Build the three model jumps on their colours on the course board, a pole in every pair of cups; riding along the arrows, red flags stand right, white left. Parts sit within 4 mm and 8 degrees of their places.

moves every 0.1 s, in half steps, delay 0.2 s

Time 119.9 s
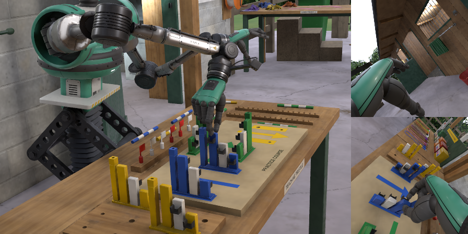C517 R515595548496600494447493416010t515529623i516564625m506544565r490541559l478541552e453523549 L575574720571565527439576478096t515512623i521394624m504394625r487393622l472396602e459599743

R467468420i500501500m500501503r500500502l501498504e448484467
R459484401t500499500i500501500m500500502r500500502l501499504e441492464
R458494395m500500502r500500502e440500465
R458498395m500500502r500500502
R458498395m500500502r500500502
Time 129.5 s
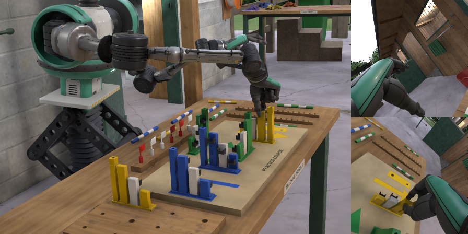C517 R555602593500600505553495584004t515533624i516559626m507545562r490542556l478542551e464542558 L570581703571565527439576478096t515512623i521394624m504394625r487393622l472396602e458603734

R493448495499504498500m499499507r500499506l500499504 L497524499
R485444481499510498500t500497501m499499504r500499505l501499503
R466452450498526496500i500501500m500499507l501499506
R445468425495540496500m500500505r500500502
R430484411494552494500m500500505r500500502l500499504e390462421 L499498498
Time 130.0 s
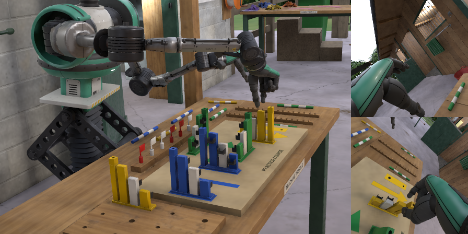C517 R552590589502600504561496579014t515526624i515568625m506543569r490540562l478540555e457535551 L569589702572565527439576478096t515512623i521394624m504394625r487393622l472396602e455604734

R427492408494560494500r500500502l500500502
R426498411494564497500r500500502
R427500412492568498500r500500502
R429498413492572498500
R430498411492576498500
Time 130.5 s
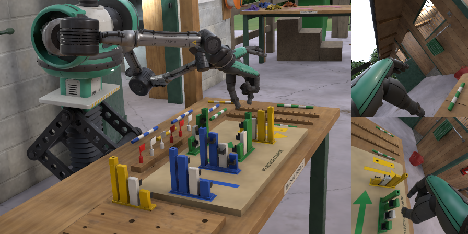C517 R534588567506600496591496542014t515526624i515568625m506543574r490540565l478539559e428528535 L569589701572565527439576478096t515512623i521394624m504394625r487393622l472396602e455604734

R430500411489580501500
R432500410488582502500
R435500410489582504500
R435500410489582506500
R434502409490582508500
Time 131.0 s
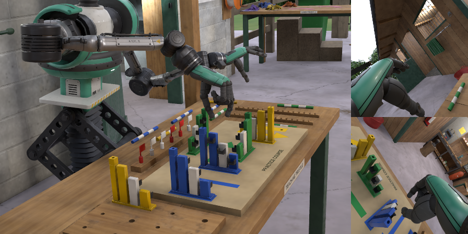C517 R516588543501599484596495473014t515526624i515568625m506543574r490540566l478539560e410532531 L569589701572565527439576478096t515512623i521394624m504394625r487393622l472396602e455604734

R436502408490582508500e504494500
R436500408491582509500e513490499
R435498406492582511500e518492499
R432502405496582514500e522496502
R431500403496580514500e522494502
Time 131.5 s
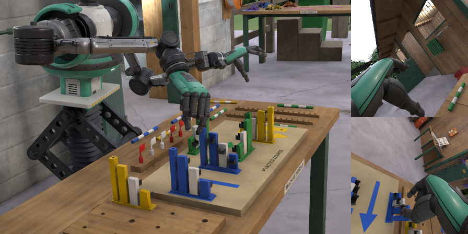C517 R496588517481597483547494412014t515526624i515568625m506543574r490540566l478539560e410531531 L569589701571565527439576478096t515512623i521394624m504394625r487393622l472396602e455604733

R431498403498576513500e522492502
R429500404500572512500
R429500404501568511500
R432502405501562511500
R436506412502554508500
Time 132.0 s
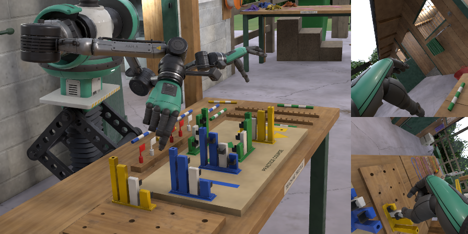C517 R478588495466594498488494401014t515526624i515568625m506543574r490540566l478539560e415531532 L569589701572565527439576478096t515512623i521394624m504394625r487393622l472396602e455604734

R442512424501544506500
R459520447500530504500
R478526469502516504500
R492518489501508502500
hold
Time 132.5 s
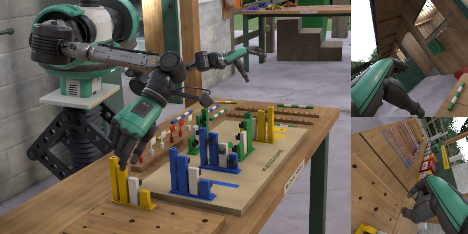C517 R464591476464592513450493413014t515526624i515568625m506543574r490540566l478539560e421533533 L569589701571565527439576478096t515512623i521394624m504394625r487393622l472396602e455604734

hold
R500498500
hold
B497506500
B491517500
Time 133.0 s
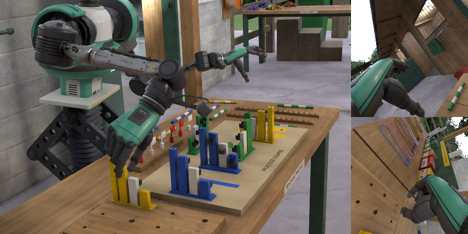C517 R463593475464592514448493415014t515526624i515568625m506543574r490540566l478539560e422533533 L569589701571565527439576478096t515512623i521394624m504394625r487393622l472396602e455604734

B485528499
B482536499
B480539499
B481537500
B485530500
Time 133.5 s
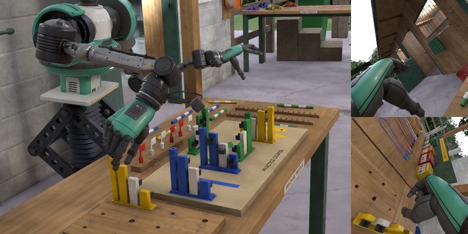C517 R459592492464592514448493415014t515526624i515568625m506543574r490540566l478539560e418533549 L565589717572565527439576478096t515512623i521394624m504394625r487393622l472396602e452604749

B491519500
B496507499
hold
hold
hold
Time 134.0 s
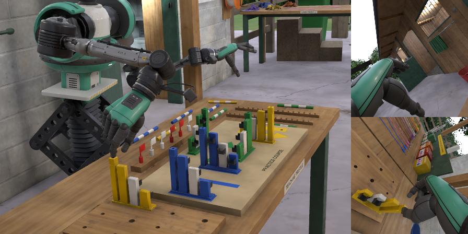C517 R457593501464592514448493415014t515526624i515568625m506543574r490540566l478539560e416533559 L564589726572565526439576478096t515512623i521394624m504394625r487393622l472396602e450604759

hold
hold
hold
hold
hold
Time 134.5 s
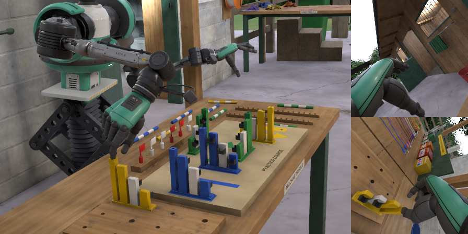C517 R457592501464592514448493415014t515526624i515568625m506543574r490540566l478539560e416533558 L564589727572565526439576478096t515512623i521394624m504394625r487393622l472396602e450604759

hold
hold
R499498503
hold
R498500501
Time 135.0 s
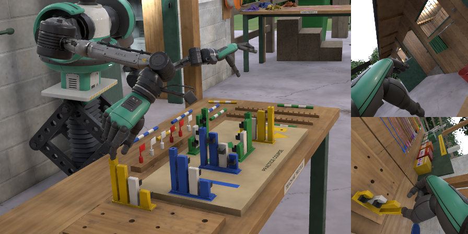C517 R457593501464592514448493415014t515526624i515568625m506543574r490540566l478539560e416533558 L564589726572565526439576478096t515512623i521394624m504394625r487393622l472396602e450604759

hold
hold
hold
R505506502
R511514503
R508522502
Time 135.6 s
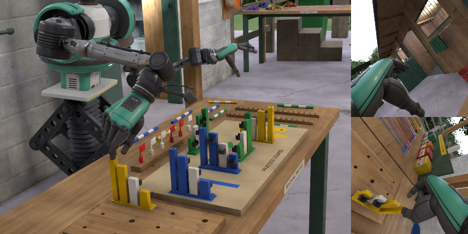C517 R457593501464592514448493415014t515526624i515568625m506543574r490540566l478539560e416533558 L564589726572565526439576478096t515512623i521394624m504394625r487393622l472396602e450604759

R503526501
R500528500
R500526500t500503500i500497500
R500518500t501505499i501496499
R500512500t501513497i502488497m500500498r500501498l501500498
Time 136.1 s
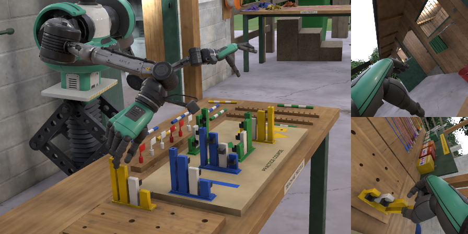C517 R458600501463592514448493415013t515527624i515567625m506543574r490540566l478539560e418535559 L564589726572565526439576478096t515512623i521394624m504394625r487393622l472396602e450604759

R500506500t500504500i500496500m500500501r500501500l501500500
Rm500500501r500500501
Rt500501500i500499500r500500501
Rt502516495i503485495m500500497r500500498l500500498
Rt503527489i505474489r500500497
R501496502t503527488i504475488m500500497r500500497l500500497
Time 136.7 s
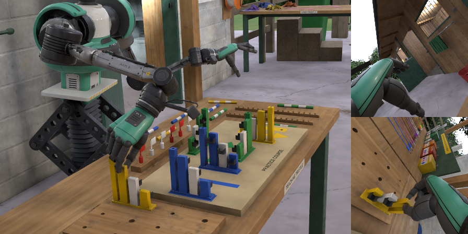C517 R458602501464592514448493415002t515535624i516560625m506543574r490540566l479539559e419536559 L564589726572565526439576478096t515512623i521394624m504394625r487393622l472396602e450604759

R499480503i505475488m500500497r500500497
R499458503500498500500i505475488m500500497r500500497l501500498
R502432504500494500500m500500497r500500497l501501498
R507414508500490500500m500500497r500500497l500501498
R516402521501484502500
